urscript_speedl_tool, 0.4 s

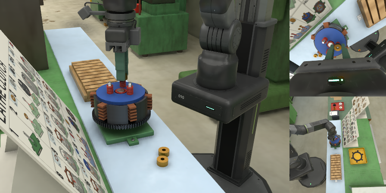R -55 288 734, 0 100 0, 16 0 99, 24. Base. Camera 429, 0 43 90, 100 0 0

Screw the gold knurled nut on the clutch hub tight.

speedl(in_tool([0.000, -0.001, 0.000, 0.00, 0.00, 2.24]), a=5)
rq_move(218)
set_base([0.000, 0.000, 0.000])
